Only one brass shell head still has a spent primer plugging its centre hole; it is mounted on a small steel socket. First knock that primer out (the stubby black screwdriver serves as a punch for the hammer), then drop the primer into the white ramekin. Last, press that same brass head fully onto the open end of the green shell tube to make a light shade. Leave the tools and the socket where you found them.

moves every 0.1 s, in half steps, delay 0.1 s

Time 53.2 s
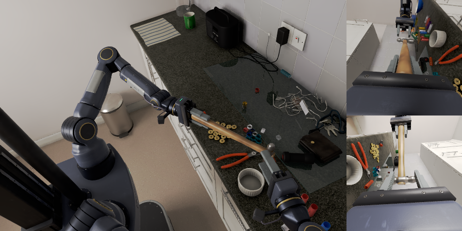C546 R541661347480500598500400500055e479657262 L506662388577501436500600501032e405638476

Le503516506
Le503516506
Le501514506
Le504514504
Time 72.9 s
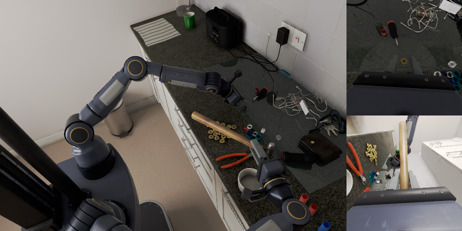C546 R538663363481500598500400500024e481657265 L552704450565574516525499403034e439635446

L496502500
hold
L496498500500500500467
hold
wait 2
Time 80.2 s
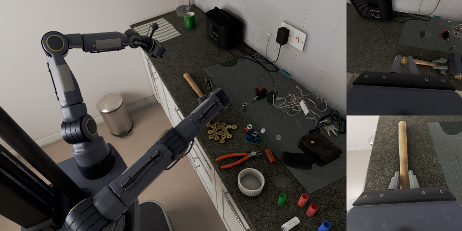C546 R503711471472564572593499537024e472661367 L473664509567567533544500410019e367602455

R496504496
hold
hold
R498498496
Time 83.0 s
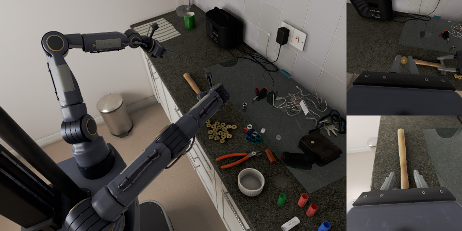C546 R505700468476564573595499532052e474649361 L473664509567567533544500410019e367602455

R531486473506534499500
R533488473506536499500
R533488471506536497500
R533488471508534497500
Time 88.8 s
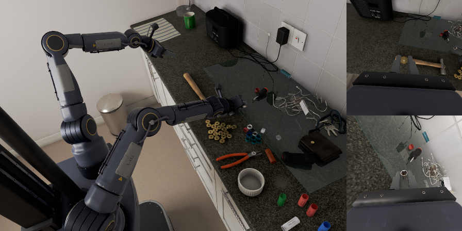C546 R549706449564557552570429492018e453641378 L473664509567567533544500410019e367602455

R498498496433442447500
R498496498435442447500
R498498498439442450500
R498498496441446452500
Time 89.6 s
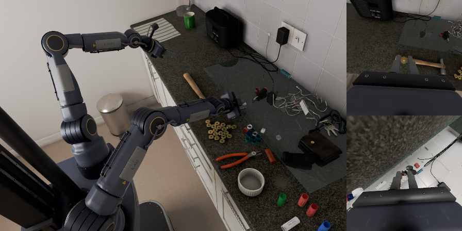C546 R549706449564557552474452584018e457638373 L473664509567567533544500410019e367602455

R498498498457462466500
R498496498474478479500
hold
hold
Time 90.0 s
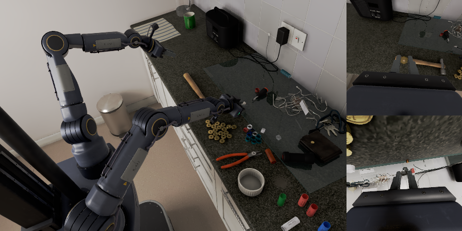C546 R549706449564557552444488582018e459638372 L473664509567567533544500410019e367602455

hold
R500498496520516516500
R500498496539534532500
R498498498548542539500
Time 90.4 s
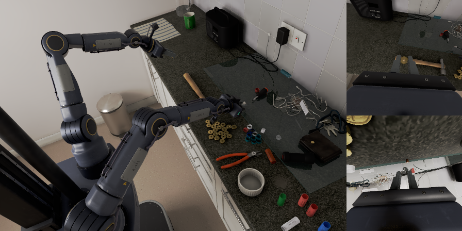C546 R549706449564557552448481584018e459638372 L473664509567567533544500410019e367602455

R496498500550546541500
R498498496554548544500
R498498498558550546500
R500498498559554548500
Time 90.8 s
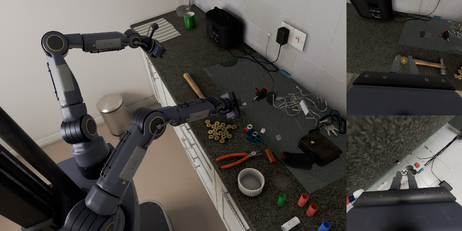C546 R549706449563557552490439579018e457638374 L473664509567567533544500410019e367602455

R498498498563556551500
R498496498565558551500
R500498496565558553500
R498498498565558553500
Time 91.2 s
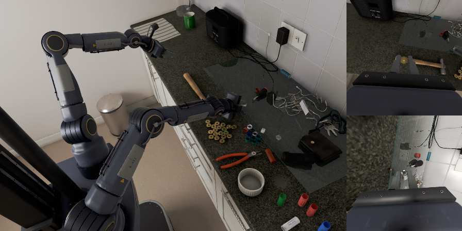C546 R549706449564557552544418536018e454639376 L473664509567567533544500410019e367602455

R498498496565558553500
R498496496561556550500
R498498498558552548500
R498498498556550544500
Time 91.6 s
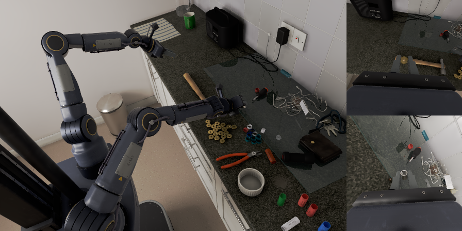C546 R549706448564557552575440474018e451641378 L473664509567567533544500410019e367602455

R500498496554548542500
R498498496548542539500
R498498498545538535500
R502500500532524517500
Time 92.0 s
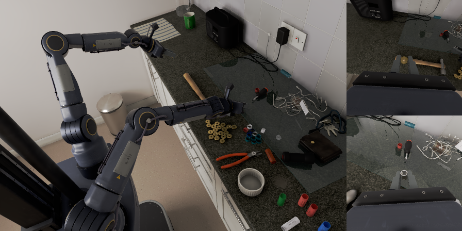C546 R549706449564557552571484431018e449643380 L473664509567567533544500410019e367602455

R506504501516508500500
R506516499509500493500e552488465
R504514500509498491500
R506496503509500489500
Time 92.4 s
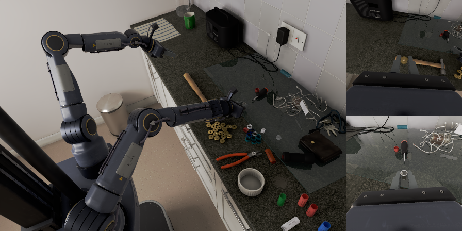C546 R550708449566552554564500423018e454642377 L473664509567567533544500410019e367602455

R504490502507500491500
R500496504505500492500
R500502500504500496500
R500506498
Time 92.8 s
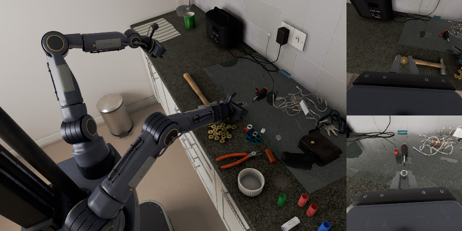C546 R551708450570544557563499423018e467641366 L473664509567567533544500410019e367602455

hold
R498500498500500500514
hold
hold
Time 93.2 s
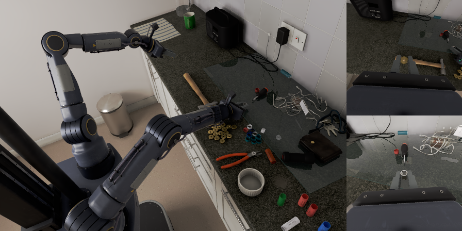C546 R552709451570543557563500423018e468642365 L473664509567567533544500410019e367602455

hold
hold
hold
R495494491
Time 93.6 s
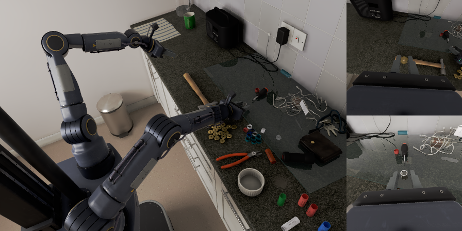C546 R552709451570543557563500423032e468642365 L473664509567567533544500410019e367602455

R484480482
R473466473500500502500
R461454468497500506500
R461470466491500511500
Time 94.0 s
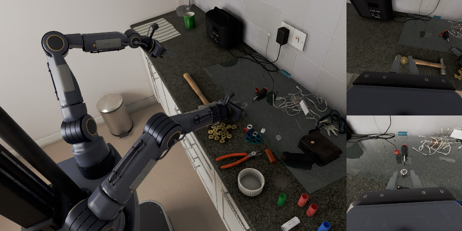C546 R549705448570544557563500423032e469636362 L473664509567567533544500410019e367602455

R477500472487500513500
R495500489491500511500
R504494498495500510500e400530595
R502490498495500510500e400556595
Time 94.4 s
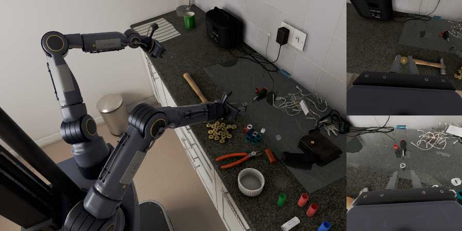C546 R544703443565554553563500423032e457628368 L473664509567567533544500410019e367602455

R494486501491500509500e418570578
R492482503489500513500e453558548
R494490497484500517500e485546525
R501500492486500515500
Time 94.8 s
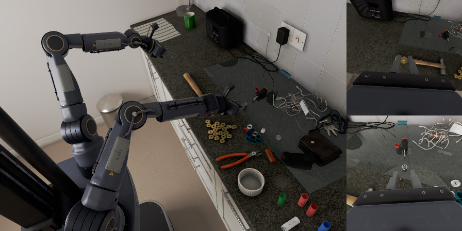C546 R543700444560562551564501423032e440640383 L473664509567567533544500410019e367602455

R501502494491502509500
R501498494495502506500
R498498496498500502500
hold
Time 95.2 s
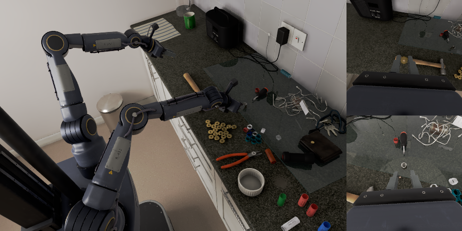C546 R543701444555571545563500422032e441644384 L473664509567567533544500410019e367602455

hold
R498498498502500498495
R496504502505506494500
R493510505507512491487
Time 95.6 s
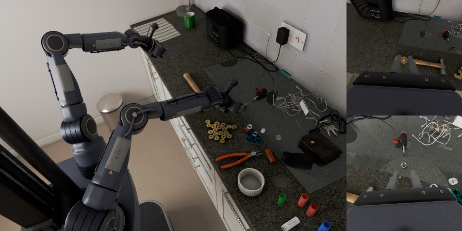C546 R543701444556570545563500422031e441644384 L473664509567567533544500410019e367602455

R491516509509516487500
R489518511510518483497
R491518507510516485500
R495516506507512489500
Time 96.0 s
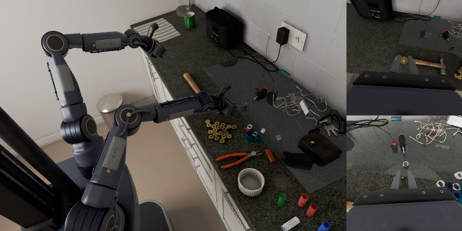C546 R541705446567561542553500415016e434648388 L473664509567567533544500410019e367602455

R500520502
R502522502502502498500
R504518498
R500514498
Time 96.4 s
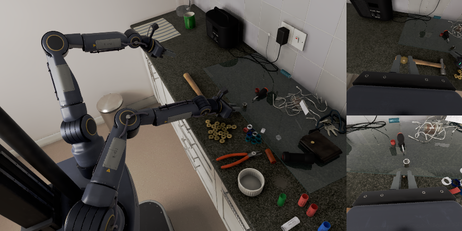C546 R542709447571557541549500413016e432654390 L473664509567567533544500410019e367602455

hold
hold
R498498498500500500484
hold
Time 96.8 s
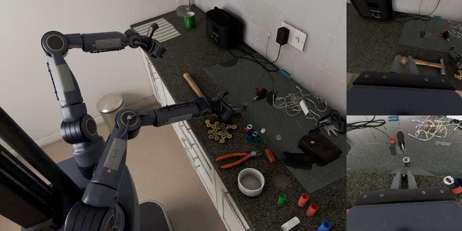C546 R542711448571557541550500413016e432655390 L473664509567567533544500410019e367602455

hold
hold
hold
hold
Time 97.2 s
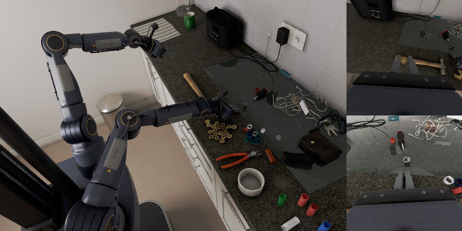C546 R542711448571557541550500413006e432656390 L473664509567567533544500410019e367602455

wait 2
R493474493
R487450489
R482436482e476460498
R483434470e472456495
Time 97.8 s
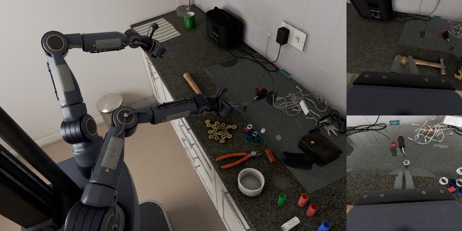C546 R540704447571557541550500413006e430651390 L473664509567567533544500410019e367602455

R490446441498504504500e479440486
R495470411497506508500e492430477
R498484395497506508500
R499490387495506508500
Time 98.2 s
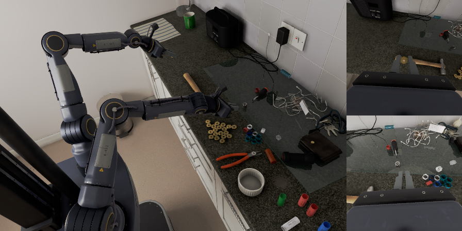C546 R538695432570560538547501412006e426638387 L473664509567567533544500410019e367602455

R501494388495506510500
R502494384495508510500e514444463
R501492386495508510500e512452465
R499492385495508508500e514454463
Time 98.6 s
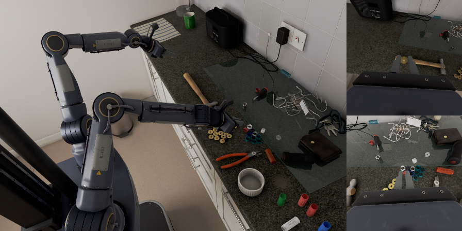C546 R538693408568565533543501410006e428623378 L473664509567567533544500410019e367602455

R501492386497506508500e518458462
R501492390497506510500e518466464
R501492386495508510500e520468462
R499492387495508508500e520470462
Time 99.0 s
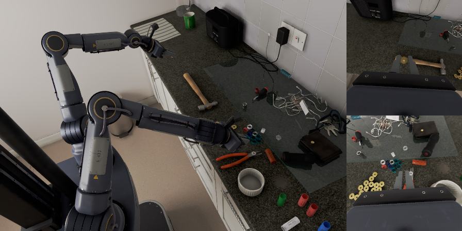C546 R539692384565571528538501408006e432613369 L473664509567567533544500410019e367602455

R499492385497506508500e522472462
R501494390497506508500
R501500406497506508500
R500508424497506506500
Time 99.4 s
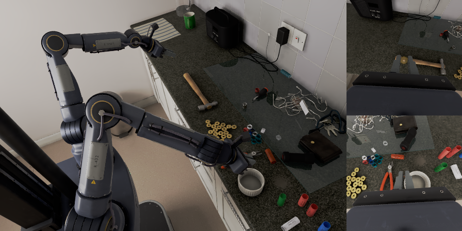C546 R539690361562575523534500406006e436606361 L473664509567567533544500410019e367602455

R499522454498504504500
R500530482
R498522496
hold
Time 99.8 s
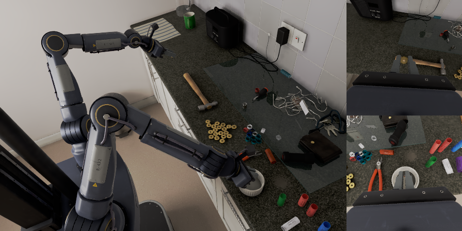C546 R539695353561577520532500405006e441605356 L473664509567567533544500410019e367602455

hold
hold
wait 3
R500500500
hold
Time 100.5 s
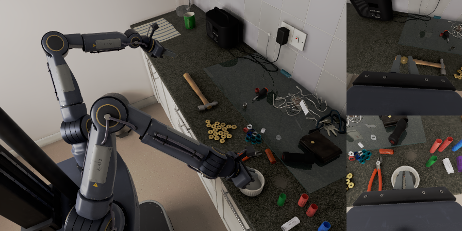C546 R539696353561577520532500405006e441605356 L473664509567567533544500410019e367602455

R500500498
hold
hold
R500518496e511512507
R500538496
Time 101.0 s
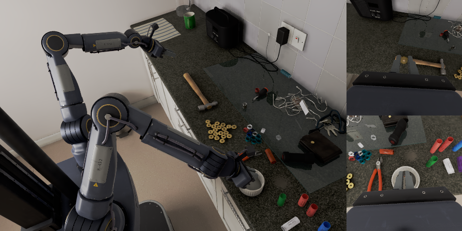C546 R539696353561576520532500405006e442606357 L473664509567567533544500410019e367602455

R500544496
R498538496500500500516
R498520496
hold
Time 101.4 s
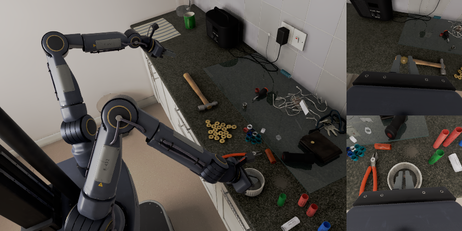C546 R540705353561577520532500405006e446609358 L473664509567567533544500410019e367602455

hold
hold
hold
hold
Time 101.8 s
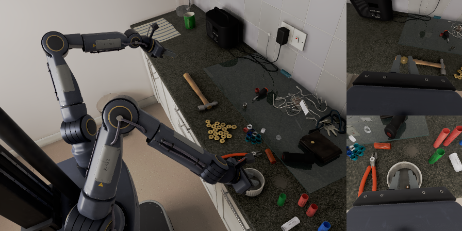C546 R540705353561577520532500405022e447610358 L473664509567567533544500410019e367602455

hold
hold
R498500498
R496488498 L501498488496500498500
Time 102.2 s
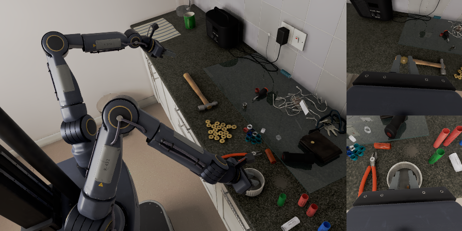C546 R540705353561577520532500405022e447610358 L473664509567567533544500410019e367602455

R490468495 L509498475491500493500e493508509
R484442494502500498500 L516498459483500490500e488514517
R478418496504498498500e450460479 L522500444475498485500e486520523
R478416504511494495500 L525500434470498483500e483524526
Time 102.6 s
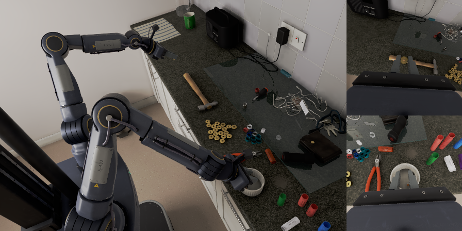C546 R537696352561576521532501405022e442605356 L476664503571566527544489411019e365603456

R478426518521490490500 L527500428468500481500e485530531
R481442528529488489500 L529498429468500481500e487534531
R483446530531486487500 L531498429468500481500e491536533
R481448530531486487500 L531498429466500480500e495536534
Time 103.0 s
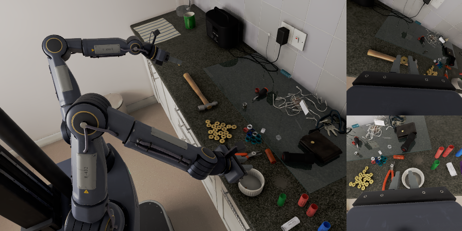C546 R533681357564567538540514409022e434596345 L482664488579560512541462418019e362609462

R479450532531486487500 L529498429466500480500e499528526
R479452532533484491503 L527496428468500481500e504526524
R481452530533482495500 L527498428467500485500e507530527
R481452526532482497507 L527498430465502488500
